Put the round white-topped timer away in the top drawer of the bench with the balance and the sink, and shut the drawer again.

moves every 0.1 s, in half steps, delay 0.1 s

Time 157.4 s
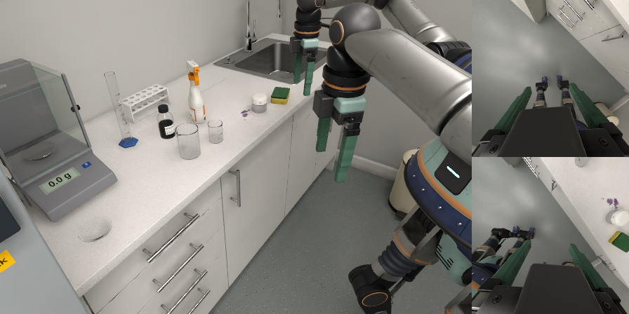C537 R543605466499600501485499599080e605551502 L539596364500600500485500599080e570553302

hold
R502510497496502502500 L502500487
R506524492492506504500 L505500469
R508536486490510507500 L507500459
R506542482487512511500e518564520 L507500459e518488461
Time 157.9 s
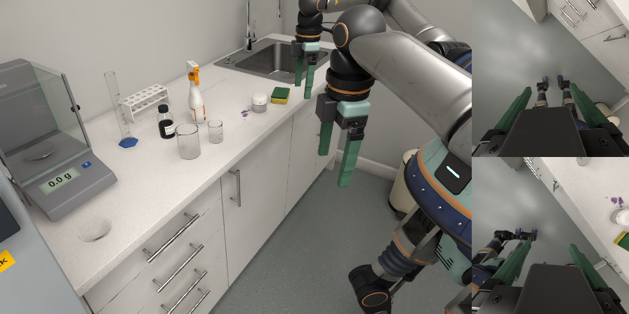C537 R544609464496600496489504599080e606559505 L540596359499600500485499599080e572554297

R506546477486510510500e526532511 L506500460e521482463
R506546465483508510500e528504505 L507498456e521488463
R501546437480504515500e519506504 L508500444
R495538410477498518500e498522503 L508500437
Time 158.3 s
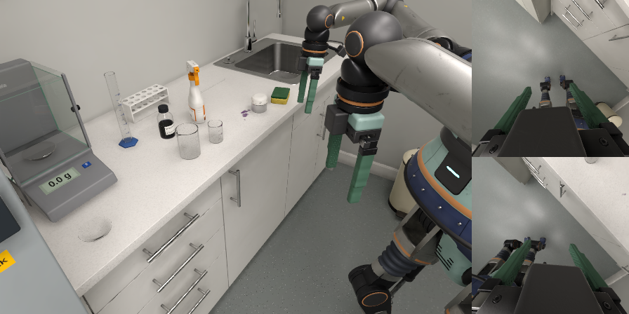C537 R545619456486598483494516599080e611563507 L541596349499600501485499599080e576552288

R489524394480492518500e466554503 L510502434
R487508395487488515500e435604498 L511500437
R486496402494486515500e414634483 L509500443
R484488412498486516500e406622460 L507500449
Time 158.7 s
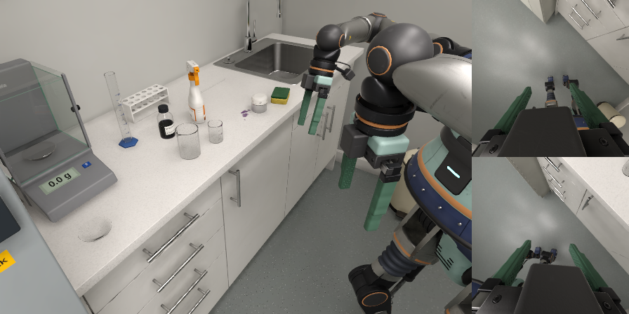C537 R542622433476593472483525595080e599584505 L544596335499600501485499599080e583554277

R481484410507486517500e386602436 L506500453
R477484405513486519460e373572410 L506500460
R470490405522490521460e368540392 L504500473
R465504408528494520460e381498391
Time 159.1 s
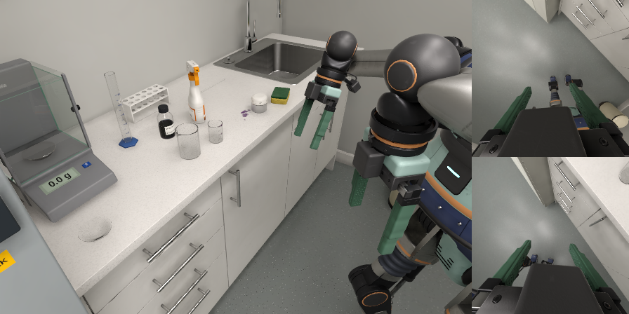C537 R537620413466591479472512595071e572600487 L545596326499600501485499599080e587555271

R459522412530500519460e398472391
R459540419532504518466e418462395
R459556427530502519500e438462402
R456568434530500519500e451462406
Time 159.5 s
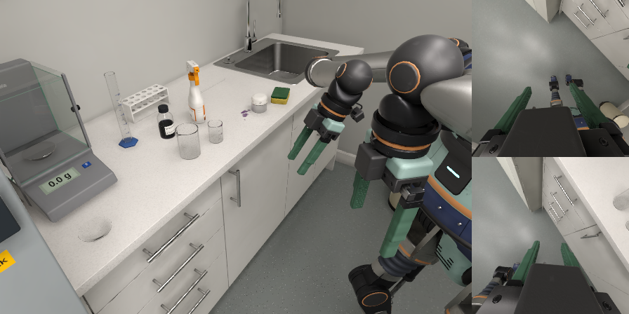C537 R527627395453588501474485595035e553593464 L545596326499600500485500599080e587555271

R452574446529496521500e464470416 L500500500
R446578459528490520500e478488428
R438580473527486517500e486492441
R431576483526482516500
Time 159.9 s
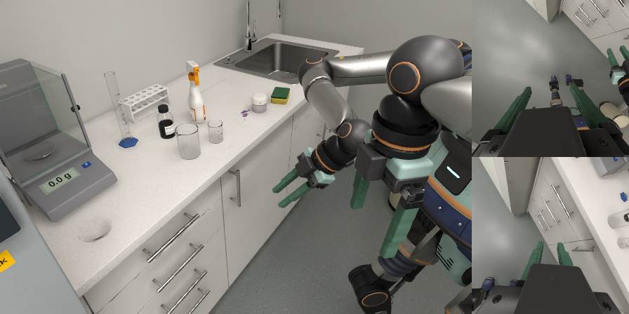C537 R515643386439577517473459587028e547588446 L545596326499600500485500599080e587555271

R426570497524478515500
R421570508523476512500
R417566520523474509500
R419560528523472506500
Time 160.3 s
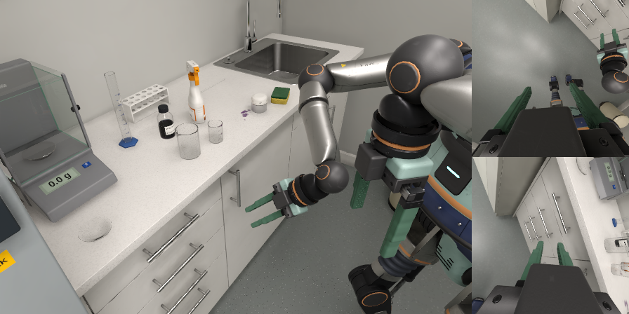C537 R497656387428567520465440572028e547591441 L545596326499600500485500599080e587555271

R419556541524470505500
R418554550523470502500
R424550551522472501500
R428546552520474500500
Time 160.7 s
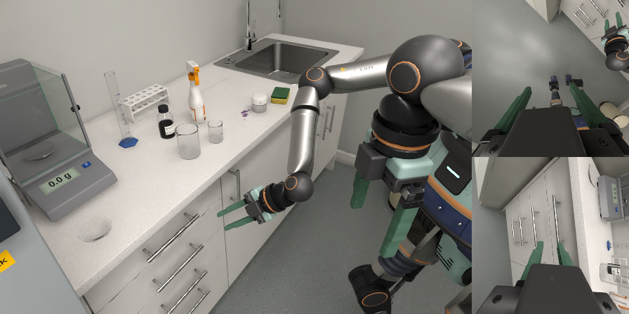C537 R479666396422561516454428551028e548593443 L545596326499600500485499599080e587555271

R441538544517478500500
R461526531513484499500
R481514516506492499500
R493506507
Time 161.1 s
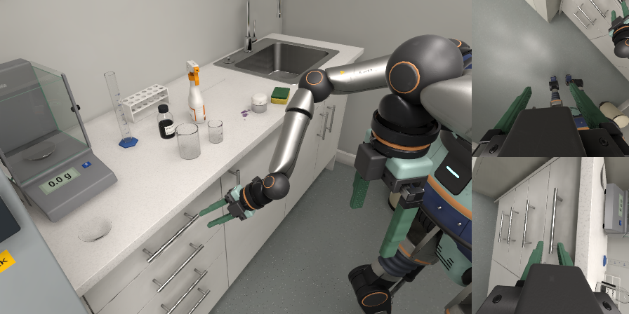C537 R470672403420559512448423538028e548595445 L545596326499600500485499599080e587555271

hold
hold
R487510501
R470520504
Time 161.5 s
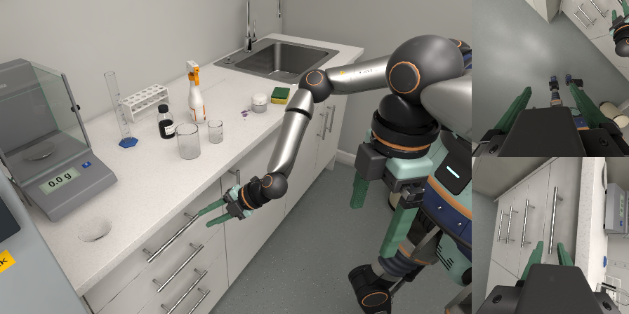C537 R468673404421559512449423538028e548596444 L545596326499600500485499599080e587555271

R453532504
R445536505
R452532505
R460526504
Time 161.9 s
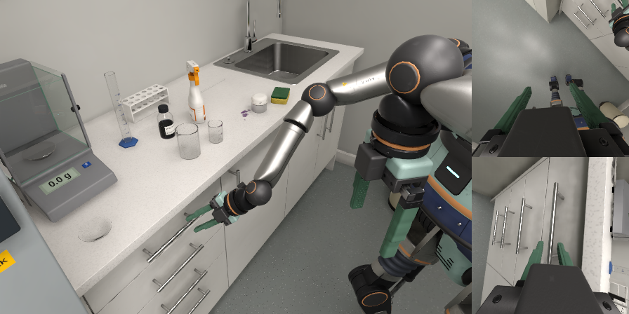C537 R458680405421560512448423538028e550603434 L545596326499600500485499599080e587555271

R469522502
R478518504500500500472
R486510502
hold
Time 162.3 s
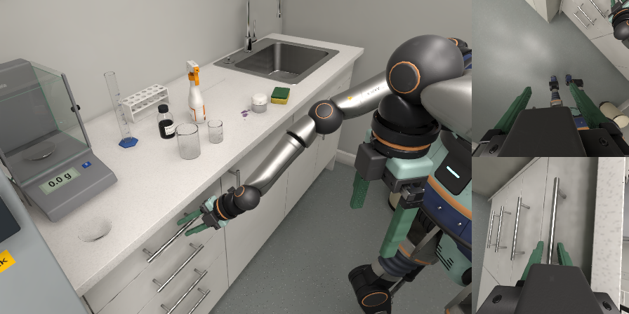C537 R453684406421560512448424538019e553609426 L545596326499600500485499599080e587555271

hold
hold
hold
hold
R509500494
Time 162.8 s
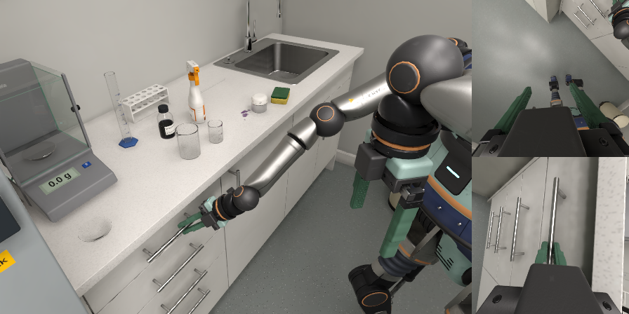C537 R452684405421560512448424539012e553609426 L545596326500600500485499599080e587555271

R522500486
R539500473
R559500459
R579502441
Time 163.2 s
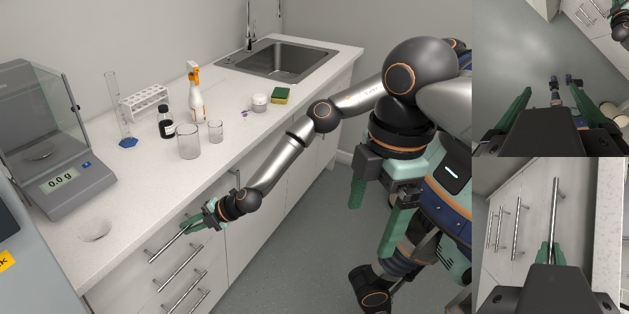C537 R456683403420558514450422538012e552607429 L544597326500600500485500599080e587555271

R590504432
R579504441
R566504449
R567504447
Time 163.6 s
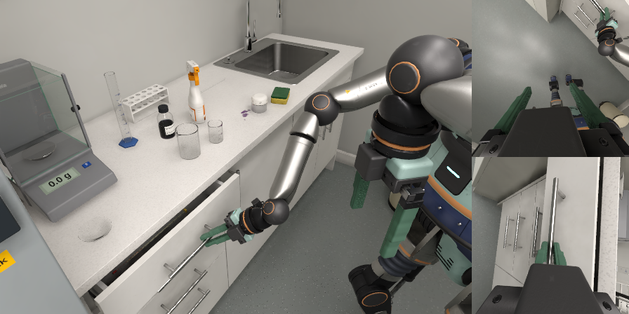C537 R473683391420559513449423538012e550604430 L545596326500600500485499599080e587555271

R572504443
R571504445e506510485
R565504450
R551502460
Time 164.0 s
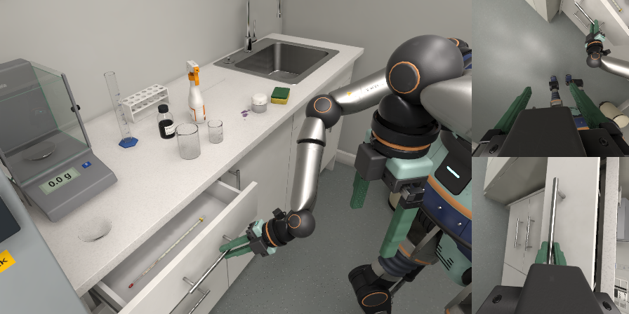C537 R486683381420559513449423538012e551605427 L545596326500600500485499599080e587555271

R536502469500498497520
R520502482
R510502490
hold
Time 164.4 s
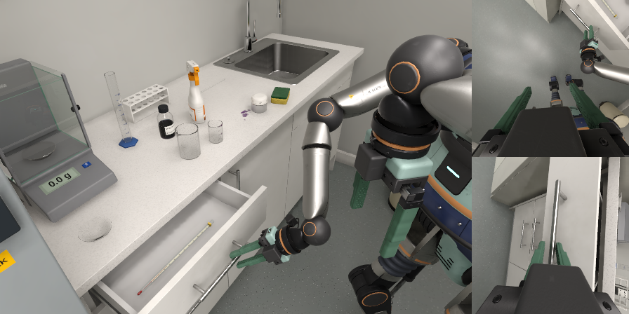C537 R491684377420559512449423538027e552606425 L545596326500600500485499599080e587555271

hold
hold
hold
hold
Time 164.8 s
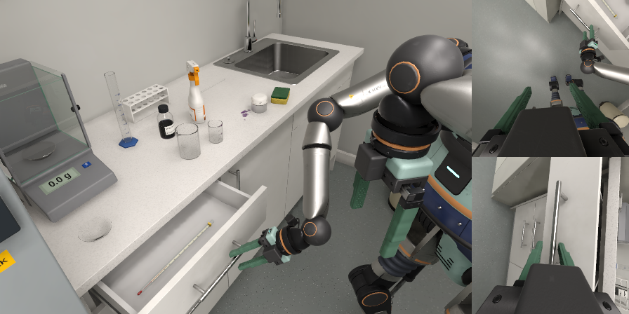C537 R491684377421560512448423538032e552606425 L545596326500600500485499599080e587555271

hold
R516488499
R532472496500502500500
R537444497496510499500
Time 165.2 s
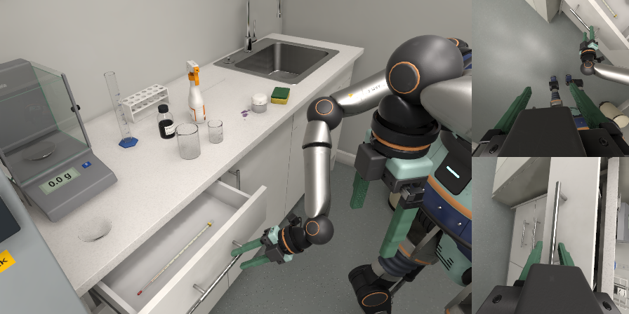C537 R495681376421560512448424539032e551604426 L545596326500600500485499599080e587555271

R529422501490518500500
R514410505487526501500
R501408508484532501500e486446500
R496412512483534500500e488446496
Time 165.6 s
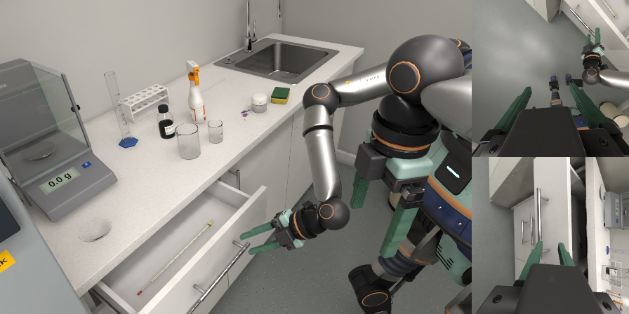C537 R499662377423561521457428554032e548594428 L545596326500600500485499599080e587555271

R496418519483534500540e491458509
R500430534484534498540
R502442548484534498540
R503456561484534501536
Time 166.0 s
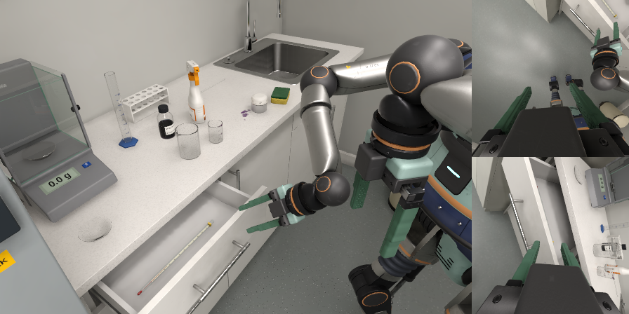C537 R499646384431565531473437573053e546586433 L545596326500600500485499599080e587555271

R505468572484534501500
R508478585483536500500
R510486593483534500500e507478569
R512490600483534500500e513478578
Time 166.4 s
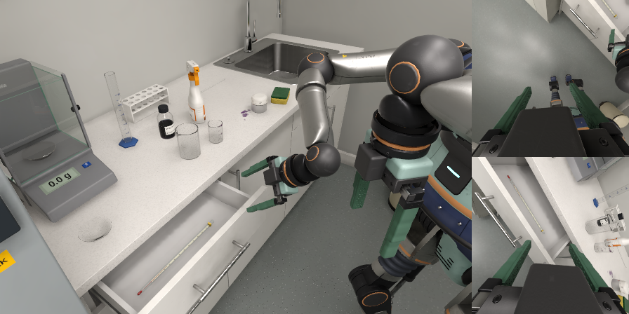C537 R501641402439569539494447585080e547582447 L545596326500600501485499599080e587555271

R514494601484534498500
R512494600486534500500
R511492601484534501500
R512492600483534500500
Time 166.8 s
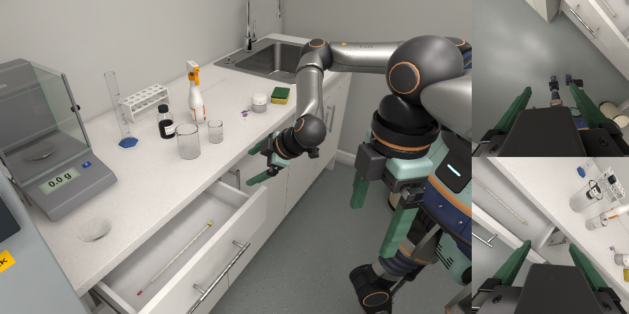C537 R504639425450574544517458589080e552580465 L545596326500600501485499599080e587554271

R512492600483534500500
R512492597484534498500
R514494598484534498500
R514494598486532500500
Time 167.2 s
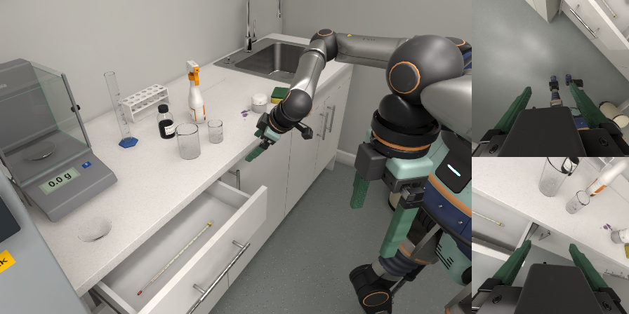C537 R507638446462581545539470587080e562579482 L545596326500600501485499599080e587554271

R512492597484532501500
R512492597483534500500
R512492597483534500500
R512492600484534501500
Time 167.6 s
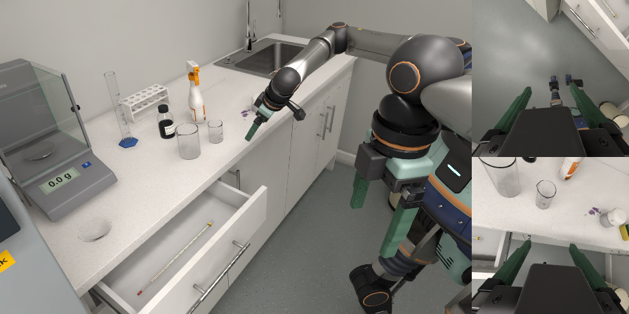C537 R510637465471586543558480579080e572578491 L545596326500600501485499599080e587554271

R512492597484534501500
R512494594484534498500
R512492597484534498500
R512492597484532501500
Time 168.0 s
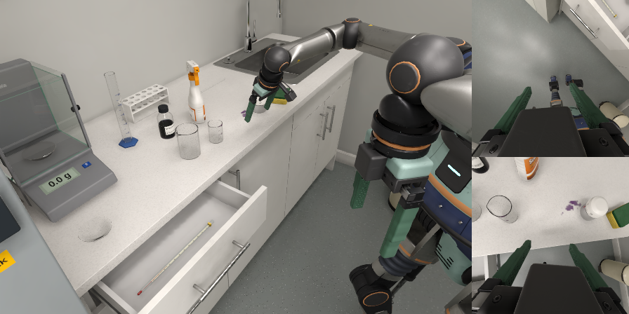C537 R513635489483592536579490561080e586578500 L545596326500600501485499599080e587554271

R510492596484532501500
R512492597484534498500
R512492594486532500500
R511492589486530502500
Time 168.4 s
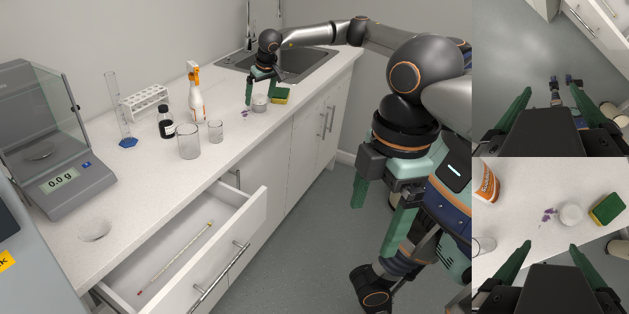C537 R516633510491596528591497540080e591577503 L545596326500600501485499599080e587554271

R510492579487528501500
R508494562490522500500
R503496544493516500500
R501498523497508500500
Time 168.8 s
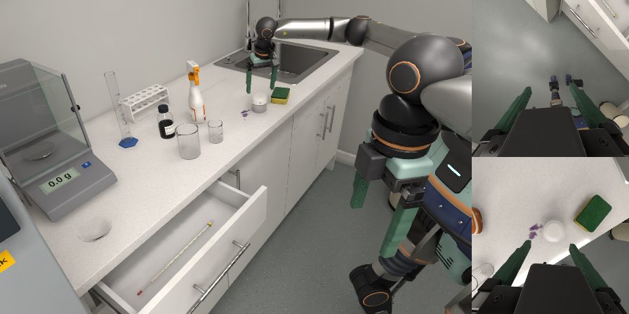C537 R518632524495598520597500524080e591577503 L545596326499600500485499599080e587554271

hold
hold
hold
R501520506
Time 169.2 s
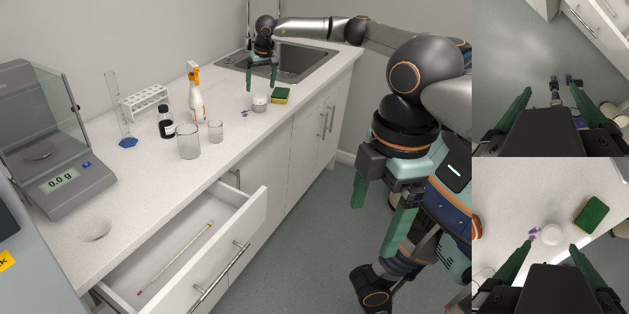C537 R518632525495598520597500523080e591577503 L545596326499600500485499599080e587554271

R501542513
R500562517
R498572516
R498564513
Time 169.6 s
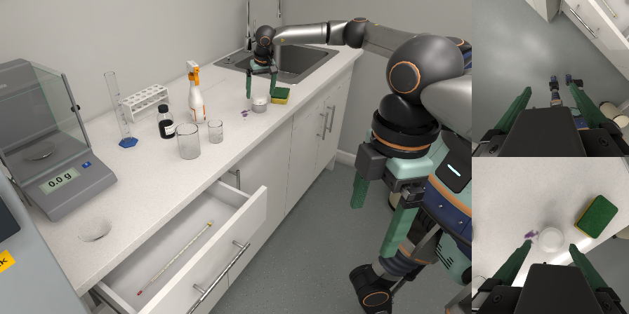C537 R517644528495598520597500523080e590579502 L545596326499600500485499599080e587554271

R497552510
R497540508
R498530506500500500460
R500518503500500500460
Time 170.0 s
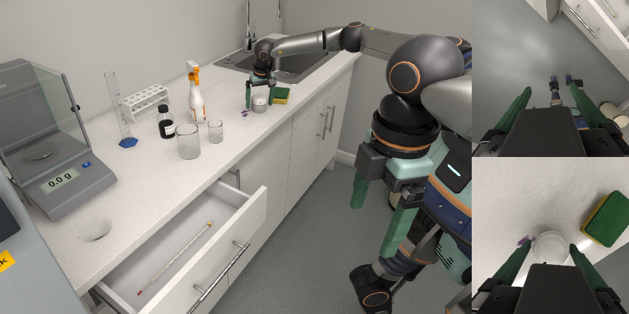C537 R517653530495598520597500523078e588582501 L545596326499600500485499599080e587554271

R499508502500500500460
R500502500500500500460
R500500500500500500460
R500500500500500500490
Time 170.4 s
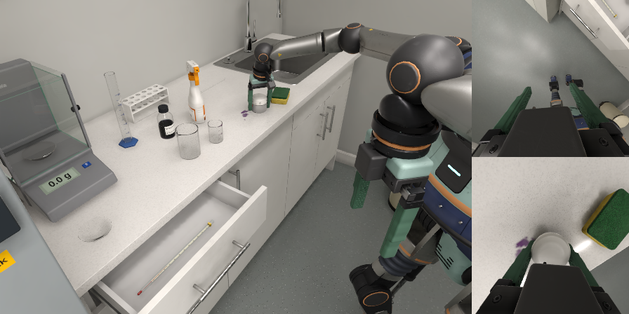C537 R517654530495598520597500523061e587582501 L545596326500600500485499599080e587554271

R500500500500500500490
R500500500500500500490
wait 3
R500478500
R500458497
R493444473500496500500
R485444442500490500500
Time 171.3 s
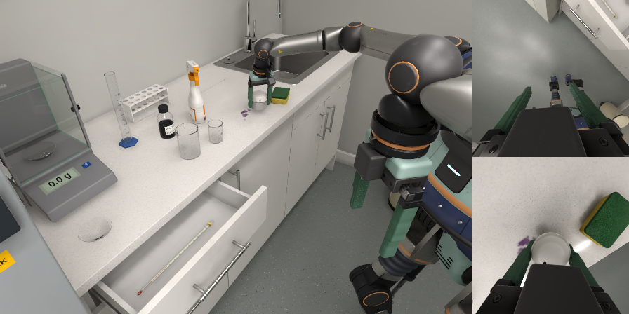C537 R517649530495598520597500524061e588580502 L545596326500600500485500599080e587554271

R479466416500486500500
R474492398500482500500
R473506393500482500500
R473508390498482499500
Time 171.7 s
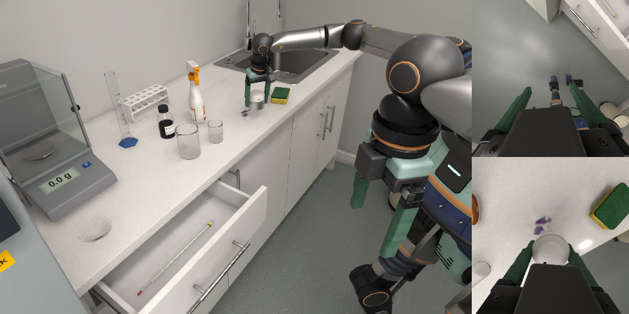C537 R512643510493598520594500535061e586580501 L545596326500600500485500599080e587554271

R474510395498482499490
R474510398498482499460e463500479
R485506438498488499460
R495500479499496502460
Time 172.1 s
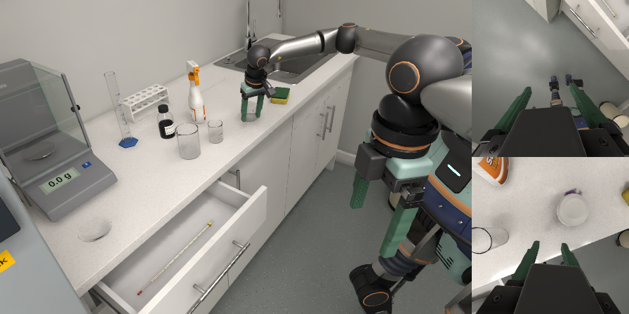C537 R506645488491598519588499547036e580580497 L545596326500600500485499599080e587554271

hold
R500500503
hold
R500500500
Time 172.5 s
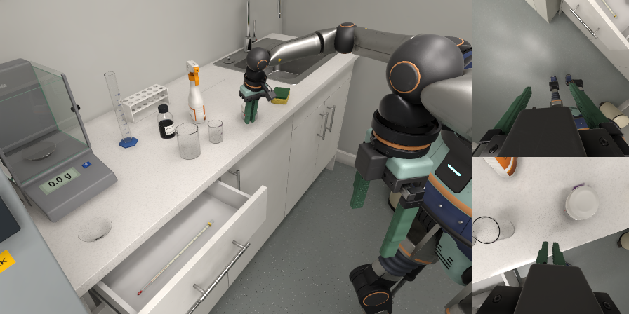C537 R506645488490598518588500547000e580580497 L545596326499600500485499599080e587554271

R500500500500500500540
R500492510500500500540
R503480524500500500540
R503472537500500500540
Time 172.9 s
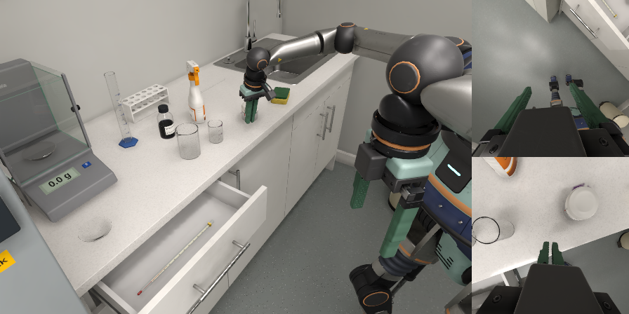C537 R506643489490598518588500547015e581580498 L545596326500600500485499599080e587554271

R505470545500500500540
R504474550500498500540
R505482555500498500540
R507492556501500498534
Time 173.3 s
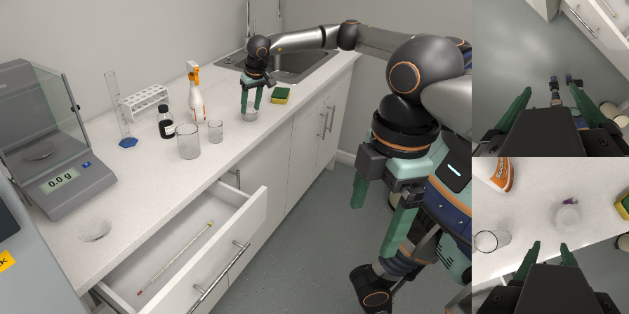C537 R507638498490598518588500548046e583579499 L545596326500600500485499599080e587554271

R505498555
R505502548
R505502538
R502502521
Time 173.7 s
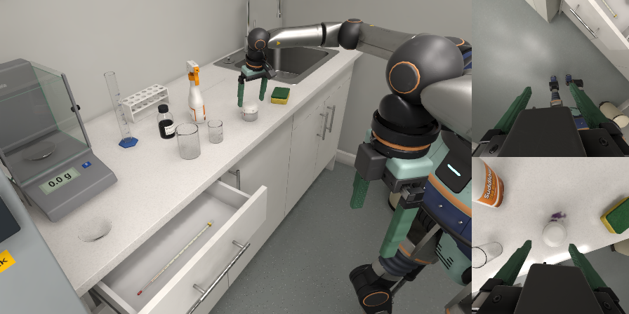C537 R508637510490598518588500548080e585578500 L545596326499600500485499599080e587554271

R500500507
hold
hold
R499516502
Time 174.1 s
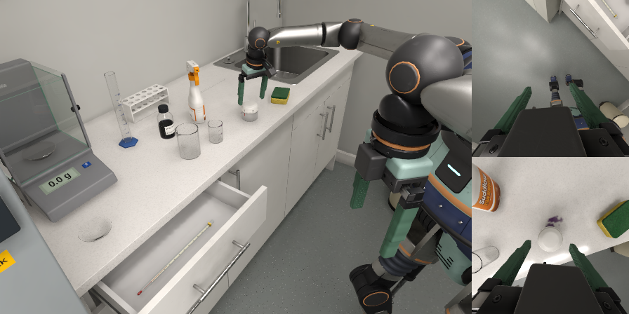C537 R508637512490598518588500548080e585578500 L545596326499600500485499599080e587554271

R498534503
R495548507
R495552507
R495548507
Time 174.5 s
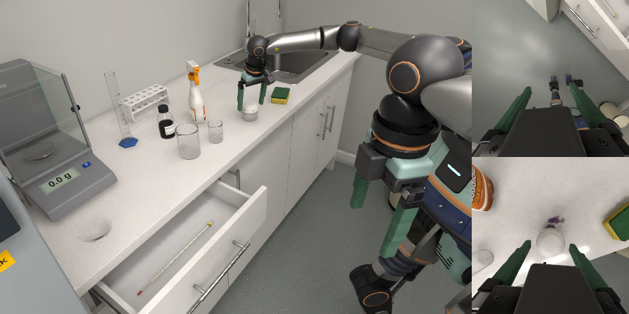C537 R508646513491598518588499548080e584581499 L545596326499600500485499599080e587554271

R497540508
R498532506
R497526505499500502460
R498516503499500502460
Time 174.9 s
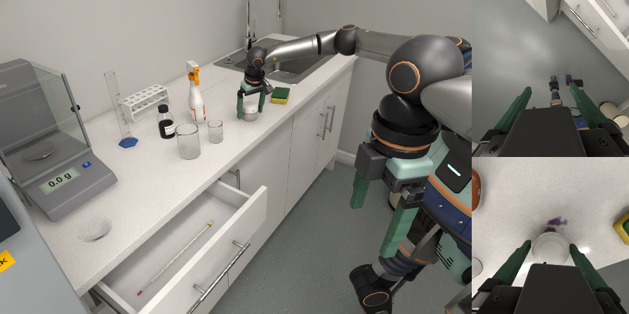C537 R507653515490598518588500548080e583582498 L545596326499600500485499599080e587554271

R499506502500500500460
R500500500500500500460
R500500500500500500490
R500500500500500500490
R500500500500500500490
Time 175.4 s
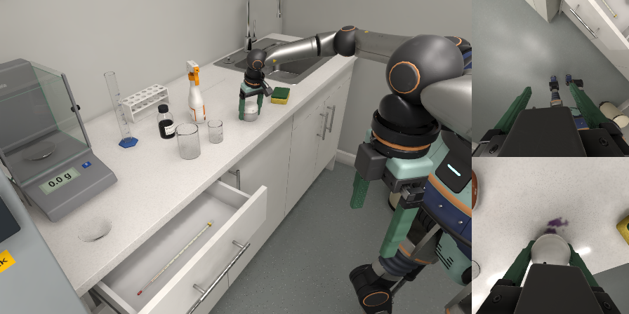C537 R507655515490598518588500548061e582583498 L545596326500600500485499599080e587554271

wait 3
R505480496
R507460490
R504446471500498500500
R499442446500494500500
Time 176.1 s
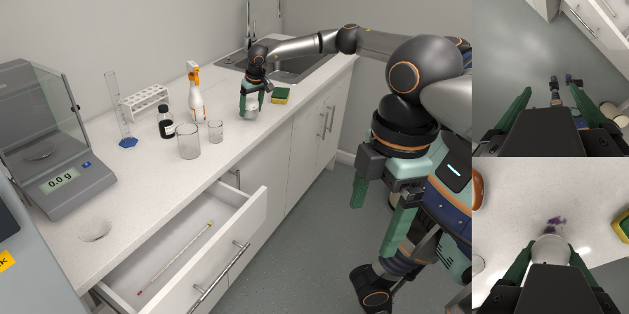C537 R508648512490598518588500548061e584581500 L545596326500600500485500599080e587554271

R491464420500490500500
R484490405500488500500
R478504396500486500500e468498482
R477508395500486500500
